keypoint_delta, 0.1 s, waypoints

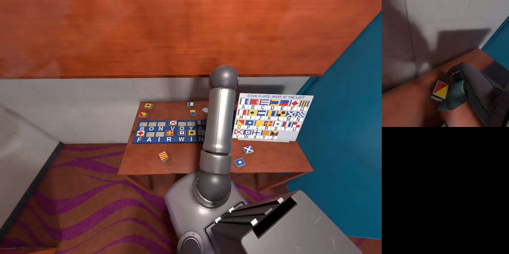R 268 696 741, -20 94 28, 83 1 55, 55, tips 15 -1 124, 15 94 126, 6 43 74, -10 40 66, -22 39 60. Base. Camera 748, 0 81 59, 100 0 0

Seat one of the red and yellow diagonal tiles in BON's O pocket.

R500505501497500497505499502t500499500m500501499r500500500l501500499 B500500500
